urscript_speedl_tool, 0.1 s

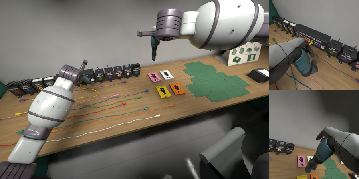R 116 288 601, 4 94 35, 12 -35 93, 85, tips 21 -14 152, 22 129 153, 9 54 93. L -325 545 565, 39 86 34, 87 -21 -45, 6, tips 24 -40 133, 27 -78 135, 8 -54 93. Base. Head -27 47. Camera 656, 0 73 68, 100 0 0

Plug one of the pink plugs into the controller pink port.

speedl(in_tool([0.000, 0.000, 0.000, 0.00, 0.00, 0.00]), a=5) # right
rq_move(72) # right
set_thumb([0.000, 0.000, 0.000]) # right
set_index([0.000, 0.000, 0.000]) # right
set_middle([0.000, 0.000, 0.000]) # right
speedl(in_tool([0.019, 0.088, 0.030, -0.14, -0.17, 0.75]), a=5) # left
rq_move(242) # left
set_thumb([0.000, 0.000, 0.000]) # left
set_index([0.000, 0.000, 0.000]) # left
set_middle([0.000, 0.000, 0.000]) # left
set_base([0.000, 0.000, 0.00])
set_head([0.00, 0.00])
